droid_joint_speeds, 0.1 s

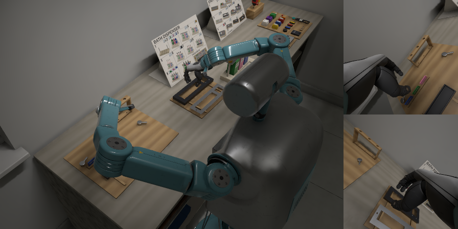R joints 115 59 -104 118 -116 68 -114, 519 -253 223, 0 0 -100, 100 -1 0, 35, tips 15 22 124, 24 72 125, 7 72 125. L joints 124 39 -124 90 85 -44 45, 620 211 223, 0 0 -100, -98 19 0, 22, tips 16 -21 124, 15 -72 126, 7 -43 74. Torso joints 292. Base. Camera -130 662 1139, 45 -53 -72, -76 -66 1

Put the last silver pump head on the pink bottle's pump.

[0.00, 0.00, 0.00, -0.01, 0.00, -0.01, -0.01, 0.63, 0.000, 0.000, 0.000, 0.000, 0.000, 0.000, 0.000, 0.000, 0.000, -0.01, -0.01, 0.00, -0.01, 0.00, 0.00, 0.00, 0.77, 0.000, 0.000, 0.000, 0.000, 0.000, 0.000, 0.000, 0.000, 0.000, 0.000, -0.004, 0.245, 0.17]
